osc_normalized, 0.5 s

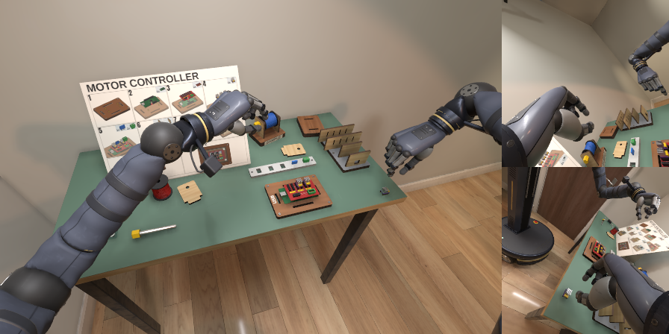R 463 -500 94, 0 7 -100, -3 100 7, 12, tips 15 28 124, 15 66 125, 6 44 74, -10 40 66, -21 39 60. L 563 -146 242, 35 -68 -65, -29 57 -76, 5, tips 15 -32 124, 15 -62 126, 6 -44 74, -10 -40 66, -21 -39 60. Base. Head -14 46. Camera 129 -19 558, 68 -16 -71, -23 -97 0

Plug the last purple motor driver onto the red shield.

[-0.003, -0.002, -0.165, 0.000, 0.000, 0.000, 0.76, 0.000, 0.000, 0.000, 0.000, 0.000, 0.000, 0.000, 0.000, 0.000, 0.000, 0.000, 0.000, 0.000, 0.000, 0.000, 0.000, 0.000, 0.000, 0.000, 0.000, 0.000, 0.89, 0.000, 0.000, 0.000, 0.000, 0.000, 0.000, 0.000, 0.000, 0.000, 0.000, 0.000, 0.000, 0.000, 0.000, 0.000, 0.000, 0.000, 0.000, 0.000, 0.000]
